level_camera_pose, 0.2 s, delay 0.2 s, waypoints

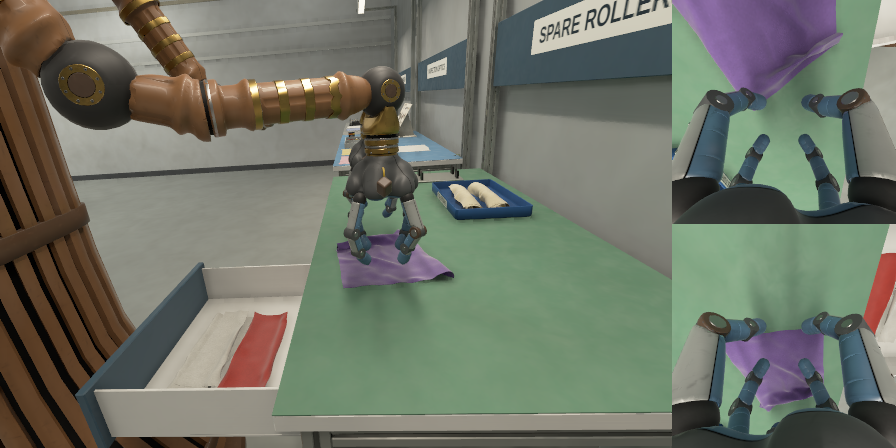R 72 281 612, -1 100 -4, -64 3 77, 75, tips 0 -48 179, 47 0 179, 0 47 179, -47 0 179. L 84 279 881, 0 100 4, -85 2 -53, 75, tips 0 47 179, 47 0 179, 0 -47 179, -47 0 179. Base. Camera 1186, -2 34 94, 100 7 0
R518570403499600496436503577075t500500500i500500500m500500500r500500500 L521570470500600504415502447075t500500500i500500500m500500500r500500500 B500500500

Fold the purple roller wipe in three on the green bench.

R521571400500600496427503568077i501500500m500501500r499500500 L519571469499600505431503428077t500501500m500499500r498500500 B500501500
